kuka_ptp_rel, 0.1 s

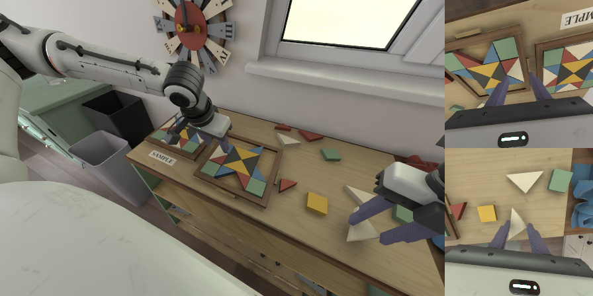R joints 95 54 -86 122 -84 95 82, 377 -211 64, 0 0 -100, -24 -97 0, 48. L joints 120 55 -117 129 80 -70 71, 447 211 71, 39 -2 -92, 6 100 0, 56. Torso joints 294. Base. Head 27 46. Camera 142 36 424, 62 31 -72, 45 -89 0

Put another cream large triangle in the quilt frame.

R: PTP_REL {A1 0.05, A2 -2.17, A3 0.45, A4 -0.30, A5 0.30, A6 0.12, A7 -1.91}
R: GRIP(43.0)
L: PTP_REL {A1 0.69, A2 3.56, A3 0.15, A4 -1.79, A5 4.79, A6 -2.17, A7 -11.27}
L: GRIP(40.7)
